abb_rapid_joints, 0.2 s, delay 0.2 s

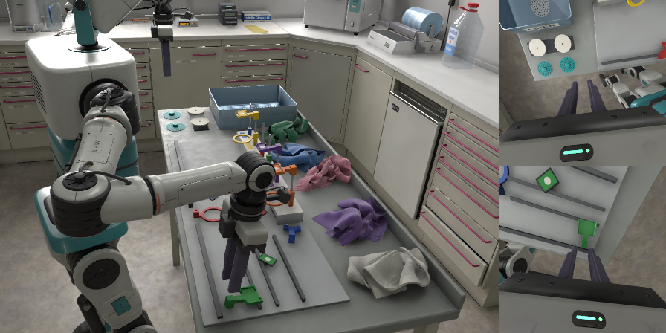R joints 96 121 -99 119 -93 97 9, 167 -536 80, -16 3 -99, -17 -98 0, 28. L joints 124 66 -104 108 -71 102 25, 400 329 256, 0 0 -100, -31 -95 0, 24. Torso joints 402. Base. Camera -183 -1126 738, 48 73 -49, 85 -53 3
T_ROB_R: MoveAbsJ [95.8,120.7,-99.3,119.3,-93.3,97.1,8.9], vmax, fine, tool0;
T_ROB_R: g_MoveTo 28.0;
T_ROB_L: MoveAbsJ [124.3,65.5,-103.8,108.4,-71.2,102.1,25.1], vmax, fine, tool0;
T_ROB_L: g_MoveTo 24.2;
Set_torso [401.6];
Set_base [0.0,0.0,0.0];

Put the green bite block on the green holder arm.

T_ROB_R: MoveAbsJ [96.1,121.3,-101.5,118.9,-94.8,95.3,7.9], vmax, fine, tool0;
T_ROB_L: MoveAbsJ [124.2,65.6,-103.9,108.5,-71.4,102.0,25.2], vmax, fine, tool0;
Set_base [0.1,0.0,0.0];
